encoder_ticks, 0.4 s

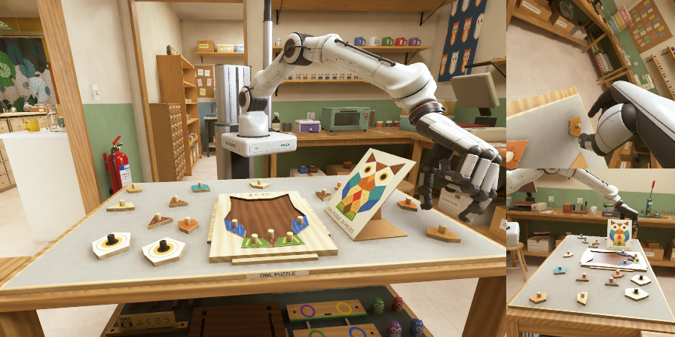R joints -4 56 60 -38 33 6, 901 7 900, 3 -31 -95, 100 9 0, 26, tips 21 33 177, 21 100 178, 9 61 105, -14 57 94, -30 55 85. Torso joints 545. Base. Camera 1107 -564 1119, -85 45 -27, 48 88 -1
1999,2686,2729,1613,2422,2120,26,21,33,177,21,100,178,9,61,105,-14,57,94,-30,55,85,545,0,0,2048

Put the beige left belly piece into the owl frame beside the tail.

1999,2701,2721,1608,2415,2130,18,21,39,177,21,94,178,9,62,105,-14,57,94,-30,56,84,545,0,0,2048
